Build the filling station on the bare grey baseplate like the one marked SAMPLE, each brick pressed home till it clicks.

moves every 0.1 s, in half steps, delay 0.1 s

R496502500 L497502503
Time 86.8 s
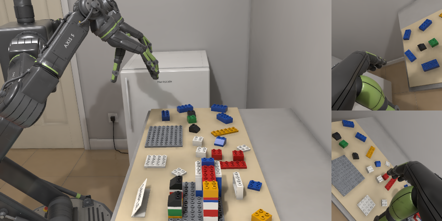C522 R473560469499600500597501525096t515488623i521606624m504606625r487607622l472604602e406562424 L464564564500600500403500475096t515512623i521394624m504394625r487393622l472396602e424521633

B502496494
B506485480
B510472461
B514461447
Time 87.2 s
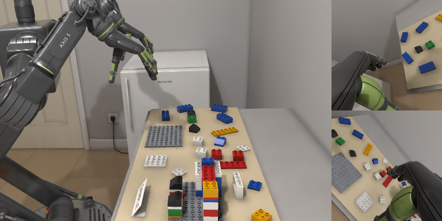C522 R471559463500600499598501521096t515488623i521606624m504606625r487607622l472604602e404562420 L467564559500600500402500479096t515512623i521394624m504394625r487393622l472396602e428521630

L500502485 B515456441
B515458444
B512467455
B507480472
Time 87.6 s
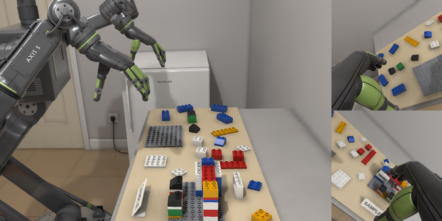C522 R467561426499600501600501504096t515488623i521606624m504606625r487607622l472604602e393562399 L478565521500600501400500495096t515512623i521394624m504394625r487393622l472396602e450521601

hold
B499500499
B500501499
B501499497
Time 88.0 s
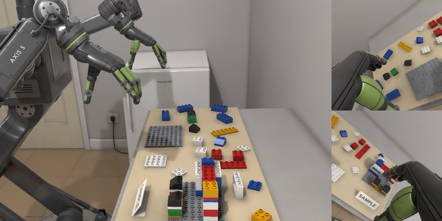C522 R464559423500600499600500501096t515488623i521606624m504606625r487607622l472604602e388561393 L478564517501600500400501499096t515512623i521394624m504394625r487393622l472396602e456521594

B502497495
B502495494
B502494493
B502494492
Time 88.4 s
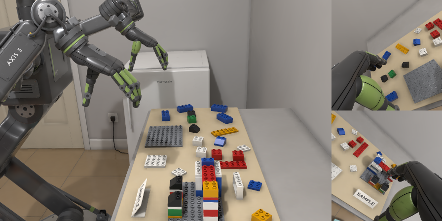C522 R464561419499600500600501499096t515488623i521606624m504606625r487607622l472604602e387562392 L479564512500600501400500500096t515512623i521394624m504394625r487393622l472396602e458521590

B503493491
B503493490
B503492490
B503492489
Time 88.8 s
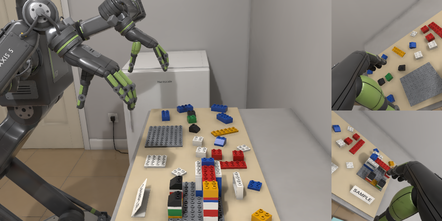C522 R461560414499600500600501497096t515488623i521606624m504606625r487607622l472604602e385562389 L480564507500600500400500503096t515512623i521394624m504394625r487393622l472396602e460521585

R495500502 B503491488
B504491487
B504491487
B504491486
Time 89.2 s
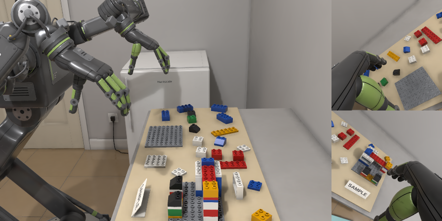C522 R459560407499600500600501493096t515488623i521606624m504606625r487607622l472604602e381562385 L480564499500600500400500507096t515512623i521394624m504394625r487393622l472396602e464521578

B504490486
B504490486
B504490486
B504490486
